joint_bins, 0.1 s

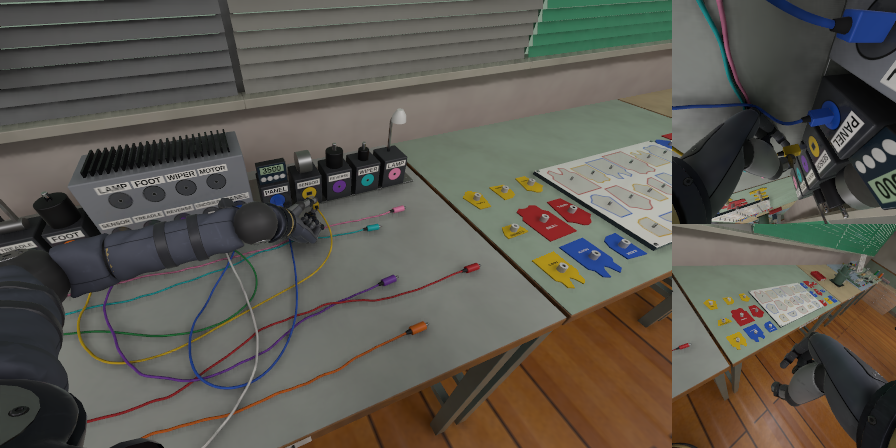R joints 87 86 -46 119 -92 93 -123, 430 -382 1090, 8 24 -97, 94 -34 -1, 13, tips 15 27 125, 15 67 126, 7 43 74, -10 40 66, -22 39 60. L joints 49 60 -62 112 -150 50 54, 630 267 844, 99 -16 -1, 2 2 100, 4, tips 16 -33 124, 16 -58 125, 7 -45 65, -10 -42 58, -22 -41 52. Torso joints 578. Base. Head 20 43. Camera 128 28 1296, 69 25 -68, 34 -94 0

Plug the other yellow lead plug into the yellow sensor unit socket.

128 128 128 128 128 128 128 35 128 128 128 128 128 128 128 128 128 128 128 128 128 128 128 129 128 128 126 132 127 125 0 128 128 128 128 128 128 128 128 128 128 128 128 128 128 128 128 128 128 128 128 128
